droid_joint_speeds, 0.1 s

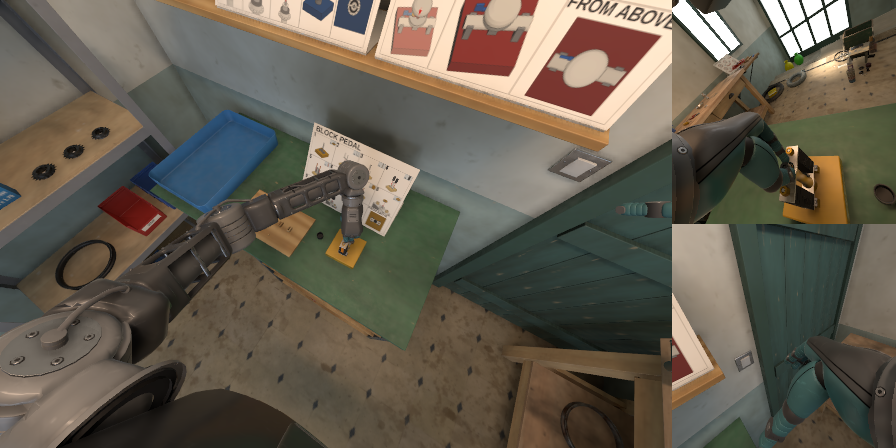R joints 113 61 -84 121 -115 98 -55, 539 -258 612, 49 29 -82, 50 -87 0, 96, tips 15 -12 123, 21 106 124, 4 106 125, -13 107 122. L joints 46 24 -53 67 82 -103 -113, 490 153 143, 0 0 -100, 84 55 0, 3, tips 17 -34 123, 16 -59 125, 7 -45 63, -10 -44 55. Torso joints 523. Base. Head 31 64. Camera 213 32 846, 38 22 -90, 51 -86 0

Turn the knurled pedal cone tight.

[0.00, 0.00, 0.00, 0.00, 0.00, 0.00, 0.00, 0.00, 0.000, 0.000, 0.000, 0.000, 0.000, 0.000, 0.000, 0.000, 0.000, 0.000, 0.000, 0.000, -0.60, 0.40, 0.57, 0.73, 0.01, 0.93, 1.70, 0.96, 0.000, 0.000, 0.000, 0.000, 0.000, 0.000, 0.000, 0.000, 0.000, 0.000, 0.000, 0.000, 0.000, 0.000, 0.000, 0.00, 0.00, 0.00]
